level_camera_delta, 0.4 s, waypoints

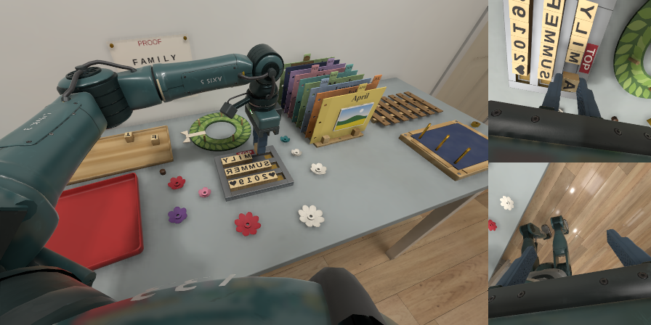R 355 103 92, 0 100 0, 93 0 -36, 110. L 40 378 433, 0 100 0, -28 0 96, 23. Base. Head 21 46. Camera 1237, 0 71 70, 100 0 0

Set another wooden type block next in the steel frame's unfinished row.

R500500500 L491524496500500500494 B500500500 E499500
